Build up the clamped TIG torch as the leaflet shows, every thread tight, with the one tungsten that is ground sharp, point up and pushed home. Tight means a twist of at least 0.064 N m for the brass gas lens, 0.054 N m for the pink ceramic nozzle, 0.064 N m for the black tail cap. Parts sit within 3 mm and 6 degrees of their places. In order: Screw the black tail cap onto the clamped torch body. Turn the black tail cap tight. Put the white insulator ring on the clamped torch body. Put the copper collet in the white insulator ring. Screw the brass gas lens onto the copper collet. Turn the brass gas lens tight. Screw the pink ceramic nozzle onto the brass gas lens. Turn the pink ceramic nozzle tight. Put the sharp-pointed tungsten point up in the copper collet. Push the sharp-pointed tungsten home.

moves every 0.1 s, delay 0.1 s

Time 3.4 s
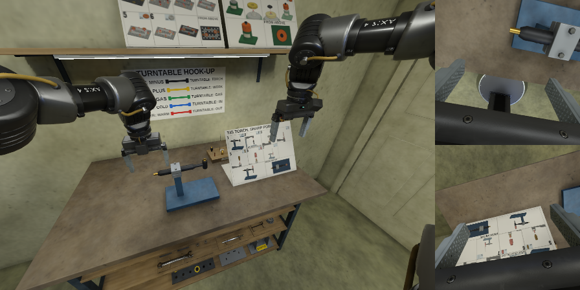C532 R563565366500600500404500471110e595493311 L440592359500600500596500529110e425516297 E483532

hold
E509500
E532500
E565500
E599500
E626500
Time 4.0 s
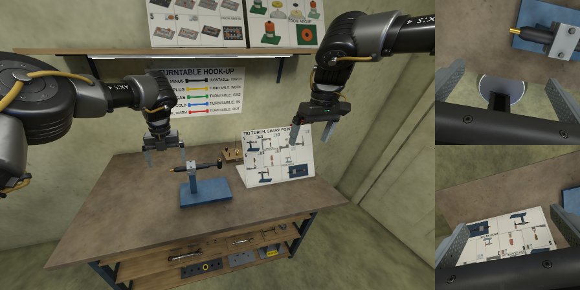C532 R583565355500600500401500486110e606493296 L461592367500600500599500513110e436516308 E492532

E642500
E643499
E630499
E604500
E568500
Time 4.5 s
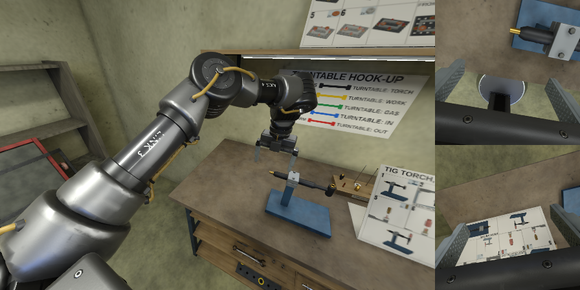C532 R647565270500600501416500554110e626493211 L562592360500600500584500446110e505516331 E533531

hold
hold
hold
hold
hold
hold
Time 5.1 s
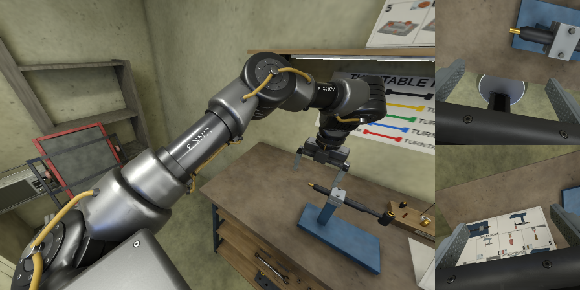C532 R652565244500600501427500568110e621493189 L584592347500600500573500432110e523516329 E543531

hold
E492501
E474503
E448506
E418509
E390511
E366514
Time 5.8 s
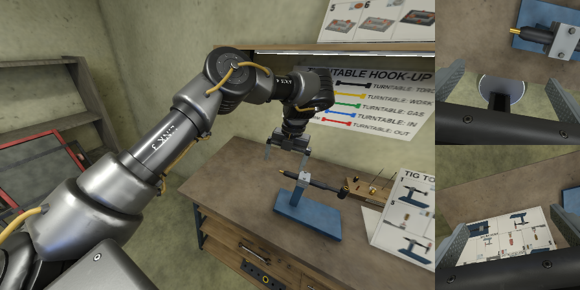C533 R644564278500600501413500549110e626492217 L555592363500600500587500450110e500516331 E530533

E347516
E334518
E328518
E328518
E335517
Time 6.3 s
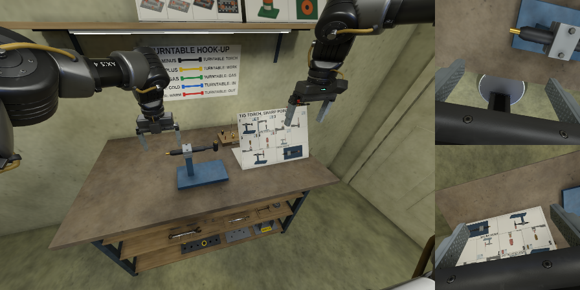C538 R560562368500600500405500469110e593490313 L438590359500600500595500530110e423514297 E482538

E350516
E370514
E395511
E424508
E455505
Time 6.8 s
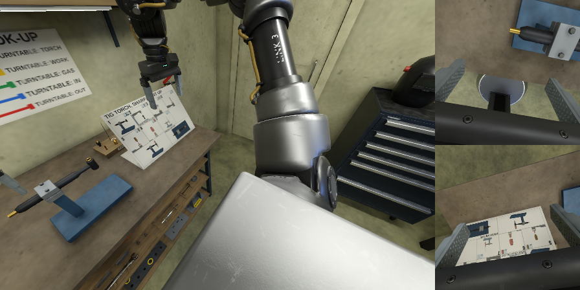C542 R452561372499600500450500414110e513489353 L366588284500600500551500586110e397512228 E441542

hold
hold
hold
hold
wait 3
B500500503
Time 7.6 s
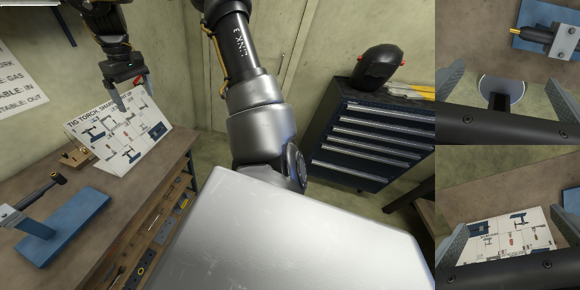C543 R436560366499600500460500409110e499488354 L361588268500600500541500591110e398512216 E434543

B500500509
B500500516
B500500523
L499500498 B500500529
R499500498 B500500535
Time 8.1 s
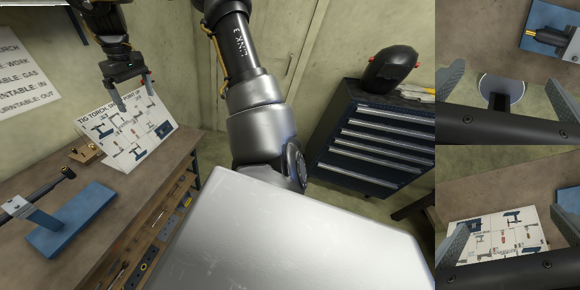C543 R436560366499600500460500409110e500488354 L361588268500600500541500591110e398512218 E434543

R499500499 B500500541
R499499499 L500500499 B500500547
B500500553
B500500557
B500500562
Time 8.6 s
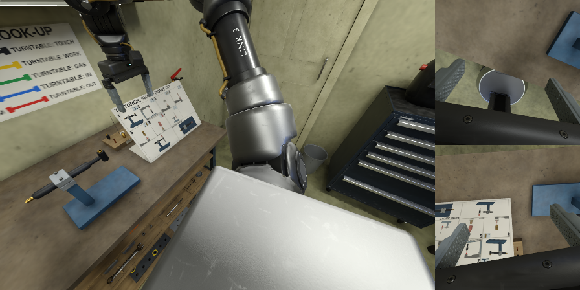C543 R436560366499600500460500409110e501488354 L361588268500600500541500591110e398512218 E434543

R500500499 B500500566
R500500499 L500499499 B500500571
B500500574
L500500498 B500500577
B500500581
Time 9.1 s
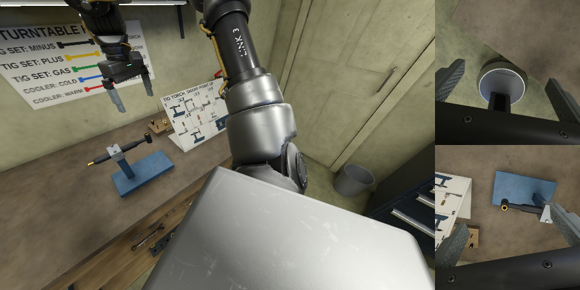C543 R436561365499600500460500409110e502488354 L361588268500600500541500591110e398511219 E434543

B500500583
R500499499 B500500586
B500500585
B500500588
B500500588
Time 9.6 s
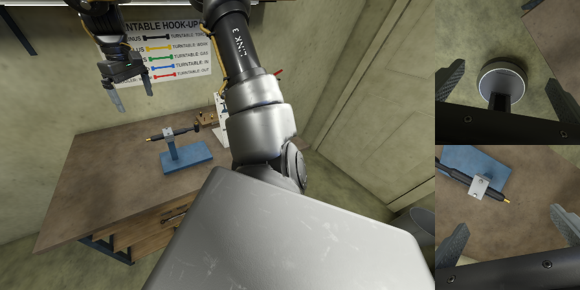C543 R436560365500600500460500409110e502488354 L361588268500600500541500591110e398511219 E434543

B500500589
L500499499 B500500588
B500500586
B500500584
B500500583
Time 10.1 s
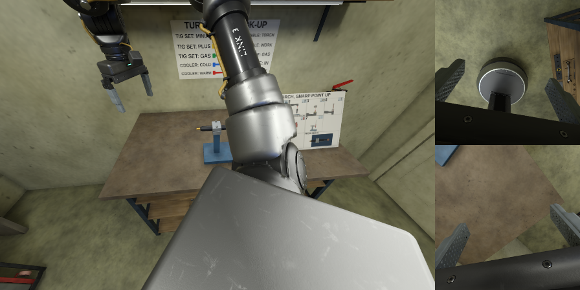C543 R436560365500600500460500409110e502488354 L361588268500600500541500591110e398511219 E434543

B500500580
B500500577
B500500575
B500500571
R501500500 L501500500 B500500567
